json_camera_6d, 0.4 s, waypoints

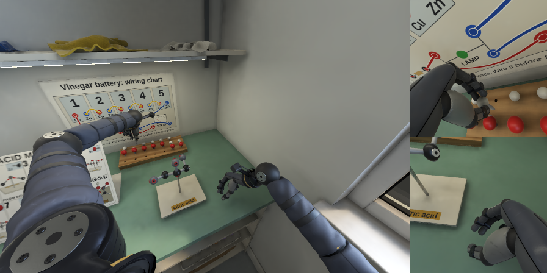R 72 241 575, -47 85 24, -21 -37 91, 22, tips 15 28 125, 23 65 126, 6 66 125, -10 40 66, -22 39 59. L -427 10 831, -10 80 59, 74 45 -49, 13, tips 16 -32 124, 24 -59 125, 7 -61 125, -10 -43 56, -22 -42 51. Base. Head 36 34. Camera 589, 0 -83 -56
{"right": {"position": [0.072, 0.241, 0.575], "rotation": [-0.858, -0.375, -0.350, -0.208, -0.370, 0.905], "gripper": 0.022, "thumb": [0.015, 0.028, 0.125], "index": [0.023, 0.065, 0.126], "middle": [0.006, 0.066, 0.125], "ring": [-0.010, 0.040, 0.066], "little": [-0.022, 0.039, 0.059]}, "left": {"position": [-0.427, 0.010, 0.831], "rotation": [0.661, -0.388, 0.642, 0.743, 0.455, -0.491], "gripper": 0.013, "thumb": [0.016, -0.032, 0.124], "index": [0.024, -0.059, 0.125], "middle": [0.007, -0.061, 0.125], "ring": [-0.010, -0.043, 0.056], "little": [-0.022, -0.042, 0.051]}, "base": [0.000, 0.000, 0.000], "head": [0.624, 0.589]}

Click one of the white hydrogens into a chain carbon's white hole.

{"right": {"position": [-0.016, 0.250, 0.571], "rotation": [-0.751, -0.568, -0.338, -0.115, -0.392, 0.913], "gripper": 0.022, "thumb": [0.015, 0.028, 0.125], "index": [0.023, 0.065, 0.126], "middle": [0.006, 0.066, 0.125], "ring": [-0.010, 0.040, 0.066], "little": [-0.022, 0.039, 0.059]}, "left": {"position": [-0.357, 0.020, 0.768], "rotation": [0.841, -0.364, 0.399, 0.501, 0.248, -0.829], "gripper": 0.000, "thumb": [0.017, -0.041, 0.122], "index": [0.023, -0.054, 0.124], "middle": [0.006, -0.058, 0.124], "ring": [-0.011, -0.043, 0.055], "little": [-0.021, -0.041, 0.051]}, "base": [0.000, 0.000, 0.000], "head": [0.623, 0.590]}
